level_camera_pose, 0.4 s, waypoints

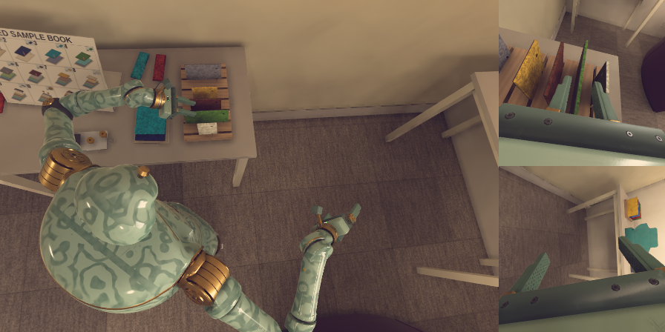R 406 897 90, 65 53 54, 51 -84 20, 110. L -122 945 478, 82 57 8, 10 0 -99, 34. Base. Camera 1102, 10 96 26, 100 -10 0
R602724273565553554551416520110 L469736370582557508510500401034 B500500500

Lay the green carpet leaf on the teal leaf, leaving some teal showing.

L476745371582557508510499401034
